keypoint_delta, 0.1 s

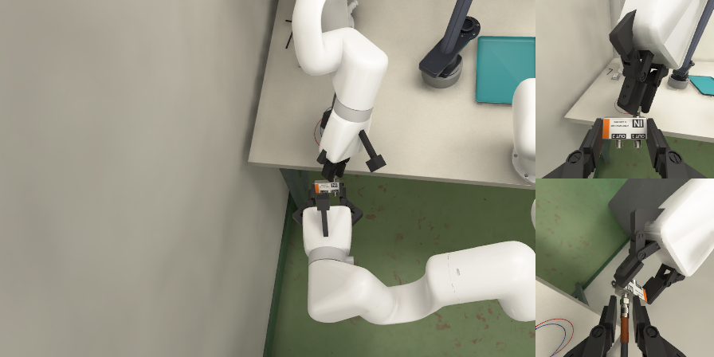R -58 1047 422, -32 83 -45, -67 -53 -51, 21. L -77 1074 370, 2 27 96, 100 0 -2, 54. Camera 1247, -18 92 36, 98 19 0

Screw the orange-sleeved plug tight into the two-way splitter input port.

R513518518455473474493459461 L500500500491499500509500500
